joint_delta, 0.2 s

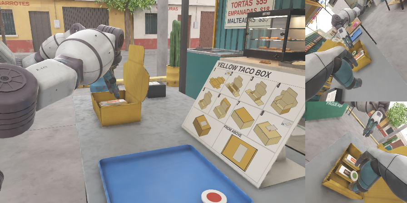R joints 71 43 -50 113 75 -69 -40, 651 -71 131, 22 0 -97, 2 100 0, 67, tips 21 14 153, 30 102 155, 6 102 155. L joints 41 43 -4 117 83 -86 -54, 604 261 164, 22 -10 -97, -11 99 -13, 49, tips 21 -24 153, 29 -93 155, 6 -94 154. Torso joints 461. Base. Camera 465 -1042 374, 33 90 -28, 94 -35 0

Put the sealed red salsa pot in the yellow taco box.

R470573536540528513508501t500499500i500500500m500500501 L501500500500500500501501t500500500i500500500m500501500 B500500500
